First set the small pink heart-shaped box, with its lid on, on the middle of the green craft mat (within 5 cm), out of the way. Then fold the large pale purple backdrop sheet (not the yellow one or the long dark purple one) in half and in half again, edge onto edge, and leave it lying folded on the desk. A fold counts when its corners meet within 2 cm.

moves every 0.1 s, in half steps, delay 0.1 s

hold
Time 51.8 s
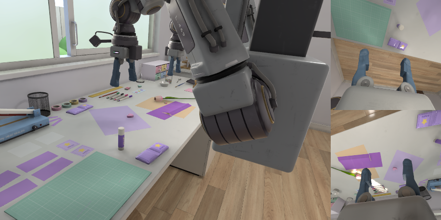C521 R514543473500600500458500409072e549468426 L475537398500600500542500591072e500471343

Re507496505
Re518492511
Re527486516
Re527488518
hold
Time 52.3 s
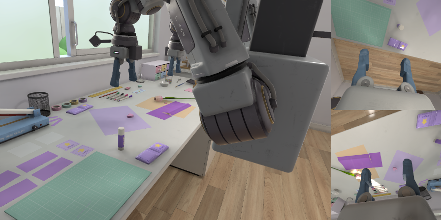C521 R514543473500600500458500409072e552467427 L475537398500600500542500591072e500471343

hold
hold
hold
hold
B501495496
B504484488
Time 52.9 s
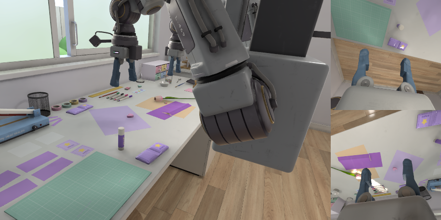C521 R514543473500600500458500409072e554466428 L475537398500600500542500591072e500471343

B508469478
B512457469
B514447462
B514442458
B514439457
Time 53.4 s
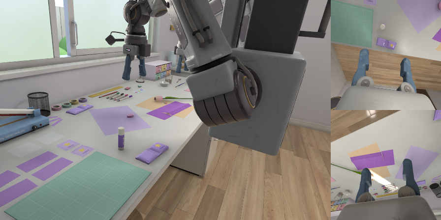C521 R529543498500600500449500414072e566466453 L482537427500600500551500586072e502471374

B514440457
B514445460
B512454466
B509465474
B506477483
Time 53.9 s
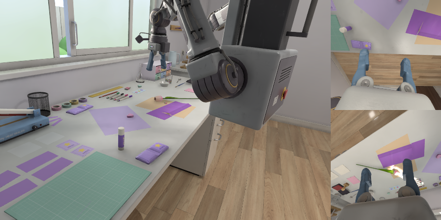C521 R552542530500600500438500422072e580466476 L497537465500600500562500578072e508471406

hold
hold
hold
hold
hold
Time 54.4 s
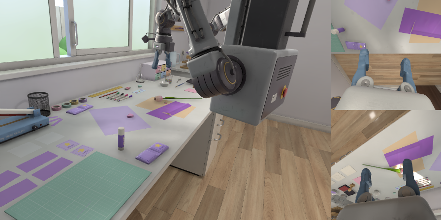C521 R557543535500600500435500424072e584466481 L500537472500600500565500576072e509471413

hold
hold
R498510487495498503468 L486514509500498500478
R498522472486496509500 L469528519500494500500
R496540449476494516500 L444550531500488500500
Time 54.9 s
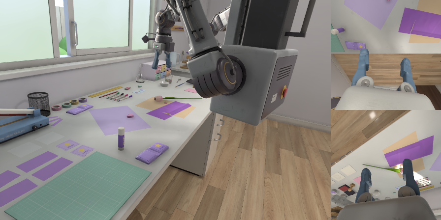C521 R558543534499600498436498423069e585466482 L499538473500600500564500577071e509472415

R496554431470492521500 L427566541500484500500
R495562420465490523500 L415578549500482500500
R496564416463490524500 L413586550500484500500
R495564414463490524500 L420594547501488502500
R495562414463490524500 L428604540501492502500
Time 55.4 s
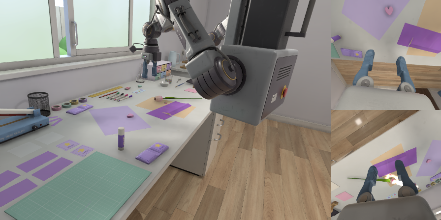C521 R557553522487597479441476423040e588466487 L486551481501600499556500583050e504481425

R495564414461490525500 L437612536
R496566411461490525500 L443618534
R496570407461488525500 L450620530
R495574401463488524500 L457620525
R495578396463490524500 L467618518
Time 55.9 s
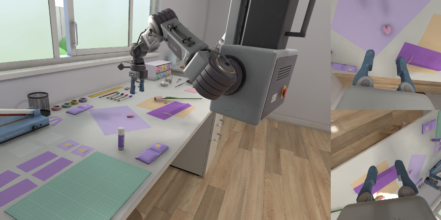C521 R556567504474584453454447429040e588470501 L473573488501600499553501585050e499498436

R496582393463490524500 L476612514
R499582394463490524500 L485596510
R499582399465490523500 L490574507
R497582415469492519500 L495546504503500501500
R496582435476494516500 L496524502
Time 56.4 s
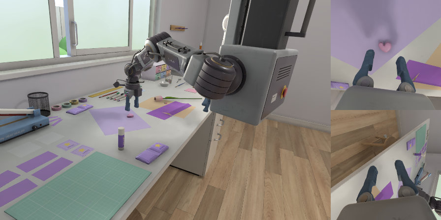C521 R555585481466562429472421445040e577495523 L468595491501600499554501584050e498516442

R496584458485496510500
R494582474492498506500
R495570485
R498556490498500501500
R499534494498500501500
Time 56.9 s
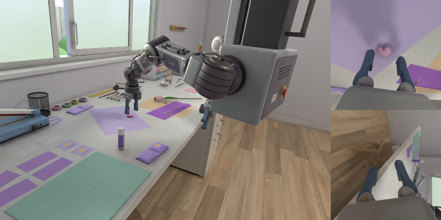C521 R553601473464553423478415452040e573516529 L468597491500600500553500585050e497517442

R499518498
R500506500
hold
hold
L497504499500494500500
L497510499500488500500
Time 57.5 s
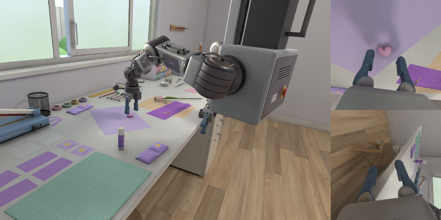C521 R553604472464552423478415453040e573519529 L468597491500600500553500585050e497517442

L495516498500482500500
L494522496500480500500
L495522498
L496518497500490500500
hold
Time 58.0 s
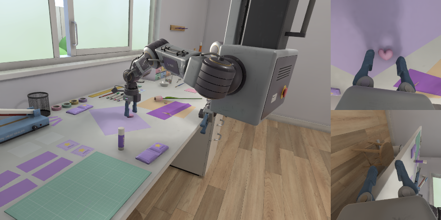C521 R553604472464552423478415453040e573519529 L467600491500600500544500590050e497520442

hold
hold
hold
L501502502
L500508500
L500512500
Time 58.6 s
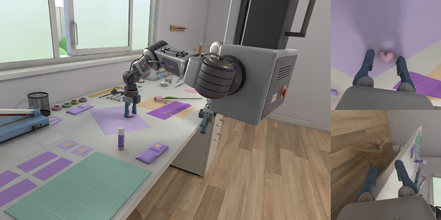C521 R553604472464552423478415453040e573519529 L467601491500600500542500591050e497521442

L500514500
L500514500
L500516500
L500500500500500500490
L502500499500500500490
L502500499500500500490
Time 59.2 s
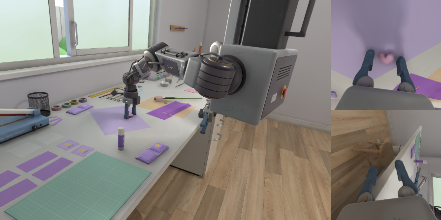C521 R553604472464552423478415453040e573519529 L466603491500600500542500591050e497523443

hold
L500500500500500500490
L500500500500500500490
hold
L500500500500500500493
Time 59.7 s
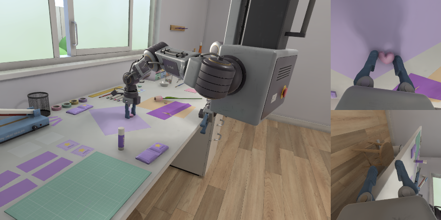C521 R553604472464552423478415453040e573519529 L466603491500600500542500591033e497522443

hold
hold
L500492496
L498482490
L491468471
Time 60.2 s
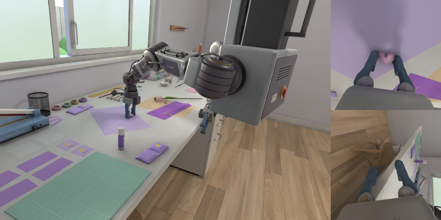C521 R553604472464552423478415453040e573519529 L466602491500600500542500591033e497522443

L482460449
L473462420500498500500
L468470396
L463478380499496498500
L463484369499496498500
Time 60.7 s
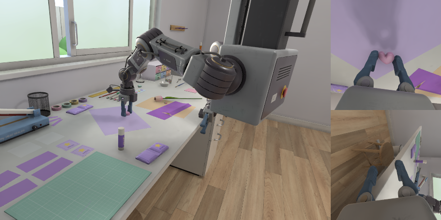C521 R553604472464552423478415453040e573519529 L462595477499600500541500591033e487508429

L461488366499496498500
L461492361
L461496361497496499500
L463498361498496501500
L467498361498494501500
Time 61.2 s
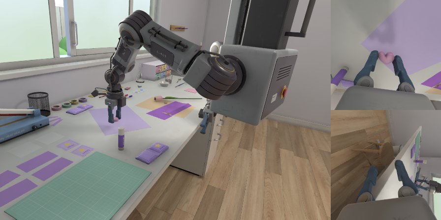C521 R553604472464552423478415453040e573519529 L455593453500600500540500592033e480501412

L473498358
L481500356499496498500
L488500357499496498500e500490387
L496502356499496498500
L501502358498496501500
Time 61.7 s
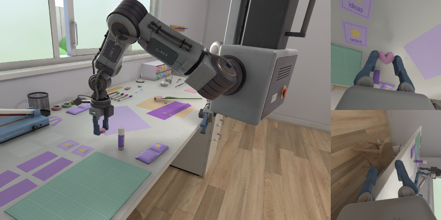C521 R553604472464552423478415453040e573518529 L449593424500600500537500593033e478496391

L510504358498496501500
L520504360498494501500
L527506361
L532508361499496498500e546494410
L535512364499496498500e545478441
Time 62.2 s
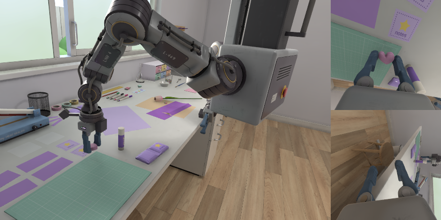C521 R553604472464552423478415453040e573519529 L452593395499600500534500594033e483496368

L538516369e540466472
L533518383497496499500e527466496
L529522402498496501500e512478507
L519526429e498490514
L514528454e489500519
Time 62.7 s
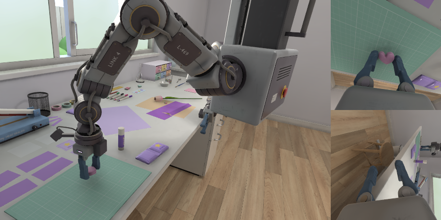C521 R553604472464552423478415453040e573519529 L458597370500600500532500595033e490491361

L506524475e484506518
L502518490e485506516
L500512496e490504511
hold
L500502500
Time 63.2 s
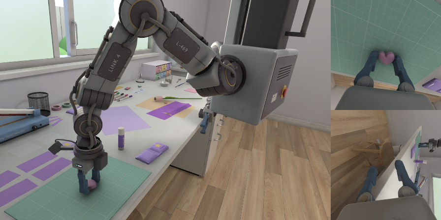C521 R553604472464552423478415453040e573519529 L460602364500600500531500595033e488492364

hold
hold
L500500500500500500519
hold
hold
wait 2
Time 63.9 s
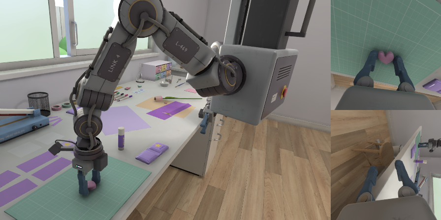C521 R553604472464552423478415453040e573519529 L460602364500600500531500595039e488491364

hold
hold
hold
hold
hold
L501486502e502488514
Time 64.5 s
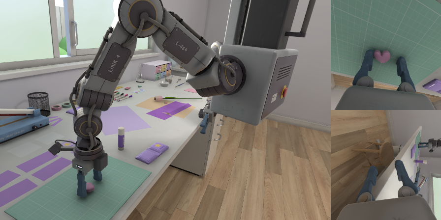C521 R553604472464552423478415453040e573519529 L460602364500600500531500595052e488491364

L499470507e507472530
L491450528500498500500e508458554
L484442554e510454564
L475444587
L470454614502498499500
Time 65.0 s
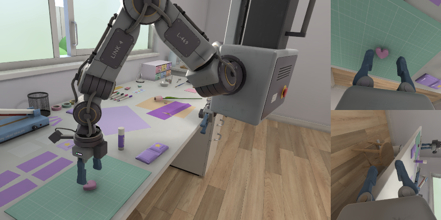C521 R553604472464552423478415453040e573519529 L458594369499600500530501595052e489486371

L466466629
L465476636502496499500
L466484638
L467488642500496500520
L473492643
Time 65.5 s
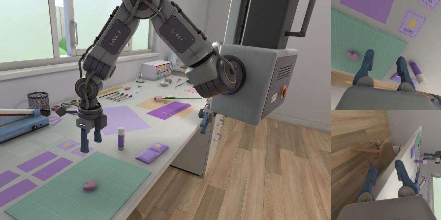C521 R553604472464552423478415453040e573519529 L451588395500600500528500596052e488483384

L475496644
L480498644502496499500
L484500645
L489504645
L493510645502498499500
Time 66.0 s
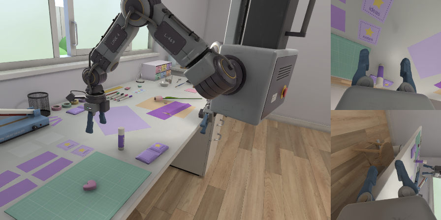C521 R553604472464552423478415453040e573519529 L447587425500600499526500597072e485487401

L498514645501496502500
L502516645
L505518641501496502500
L504522635
L504526624
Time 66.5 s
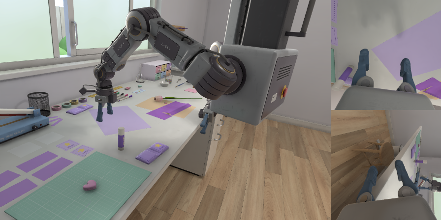C521 R553604472464552423478415453040e573519529 L447590454500600499524501597072e485497419

L504530611503498501500
L505528590
L503524567
L501514539
L498508519
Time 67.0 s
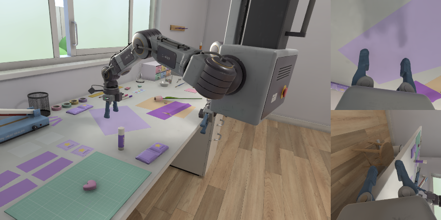C521 R553604472464552423478415453040e573519529 L448595474501600500522500597072e488511432

hold
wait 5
L497498499
hold
hold
hold
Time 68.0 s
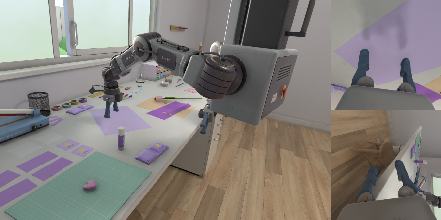C521 R553604472464552423478415453040e573519529 L447596475500600500523500597072e489514433

hold
L500512500
L498524501
L498540501
L499546503
L500538500500498500500
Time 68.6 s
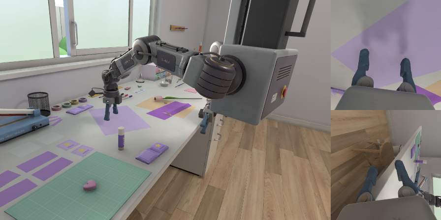C521 R553604472464552423478415453040e573519529 L447601475500600500523500597072e488518434

L504526498500494500500
L516514492500484500500
L533506485500474500500
L551506476500464500500
L563506470499456498500
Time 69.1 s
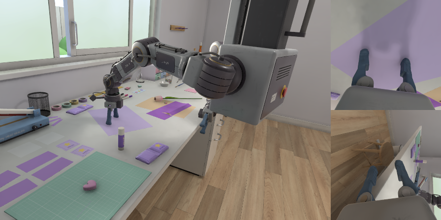C521 R553604473464552423478415453040e573519529 L449603474499600500513500599072e488518434

L571506468499454498500
L576506469499452498500
L588506465499452498500
L598506460499454498500
L607506454500462500500
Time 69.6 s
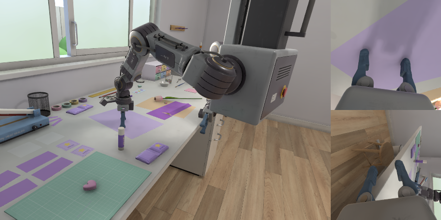C521 R553604473464552423478415453040e573519529 L463603468500600500481500598072e487508429

L612506451500470500500
L615506448
L617506447
L616506445
L614506446
